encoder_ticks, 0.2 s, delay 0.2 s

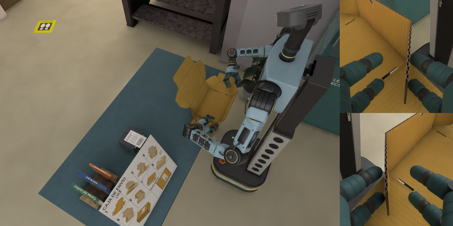R joints -5 38 -19 93 94 -90 -35, 275 -158 836, -38 78 -50, 79 55 27, 31, tips 18 -24 131, 19 24 131, -19 23 131, -19 -23 131. L joints -5 42 -20 93 97 -89 -36, 273 174 837, -38 -78 -50, -79 55 -26, 30, tips 18 23 131, 19 -23 131, -19 -23 131, -19 23 131. Torso joints 777. Base. Camera 108 932 2121, 29 -46 -84, -88 -48 -4
1990,2485,1832,3103,3119,1019,1652,31,18,-24,131,19,24,131,-19,23,131,-19,-23,131,1986,2527,1823,3102,3154,1034,1637,30,18,23,131,19,-23,131,-19,-23,131,-19,23,131,777,0,0,2048

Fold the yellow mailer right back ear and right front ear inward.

1985,2500,1848,3109,3133,1011,1649,33,18,-27,131,19,27,131,-19,27,131,-19,-26,131,1982,2541,1839,3105,3168,1026,1630,33,18,26,131,19,-26,131,-19,-26,131,-19,26,131,777,0,0,2048
